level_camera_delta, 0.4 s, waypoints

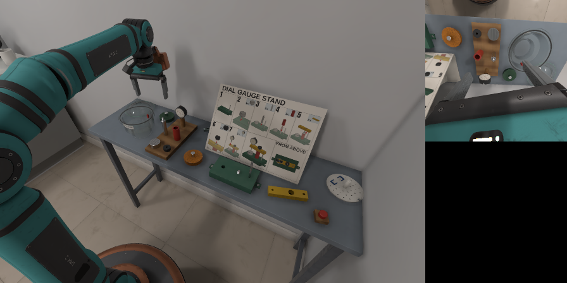R -248 403 725, 0 100 0, -98 0 21, 110. Camera 653, 0 68 74, 100 0 0

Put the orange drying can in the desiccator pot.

R510509491500500500460
